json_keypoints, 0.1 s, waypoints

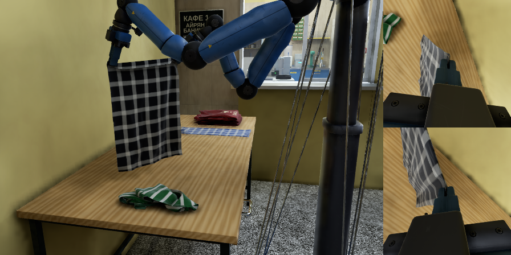R 554 -134 1314, 73 13 -67, 59 -62 52, 3. L 741 122 1317, 37 -5 -93, 75 -58 33, 2. Base. Camera 160 1239 1359, 23 -94 -25, -97 -23 -2
{"right": {"points": [466.5, -149.3, 1394.3, 547.5, -126.5, 1308.0, 560.9, -140.5, 1319.9]}, "left": {"points": [696.7, 128.3, 1428.8, 749.0, 115.6, 1321.0, 732.2, 128.6, 1313.7]}, "base": [0.0, 0.0, 0.000]}

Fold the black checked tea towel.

{"right": {"points": [467.1, -150.4, 1394.7, 548.3, -128.5, 1308.5, 560.2, -140.9, 1318.9]}, "left": {"points": [696.1, 127.5, 1428.4, 747.6, 115.9, 1320.2, 732.6, 127.4, 1313.7]}, "base": [6.7, -11.7, -0.092]}
